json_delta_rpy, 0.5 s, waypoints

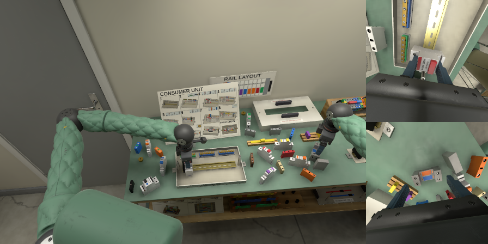R 734 -628 87, 0 0 -100, -92 40 0, 96. L 576 -12 73, 0 0 -100, -98 -22 0, 44. Camera 9 -181 992, 65 19 -73, 18 -98 -10

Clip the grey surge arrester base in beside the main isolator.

{"right": {"position": {"x": -0.8, "y": 0.0, "z": 0.7}}, "left": {"position": {"x": -0.3, "y": -0.1, "z": -19.5}, "rotation": {"roll": 0.0, "pitch": -0.1, "yaw": 0.0}, "grip": 0.31}}
